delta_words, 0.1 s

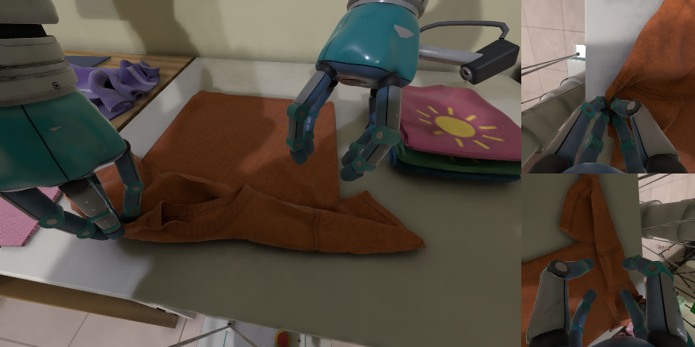R 73 148 156, -23 87 -43, -90 -36 -24, 53, tips 0 -33 123, 34 0 124, 0 33 123, -34 0 123. L -152 182 93, -2 98 -20, -67 14 73, 0, tips 0 8 124, 7 0 126, 0 -5 127, -10 0 126. Base. Head 9 49. Camera 232, 0 75 66, 100 0 0

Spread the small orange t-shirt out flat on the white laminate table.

R right 4 down 3 away 7 tipnear 2 cw 1 tipleft 1 close 1t500500500i500500500m500500500r500500500 L left 2 down 8 near 7 tipaway 1t500475482i463500469m500540469r537500469 B500500500
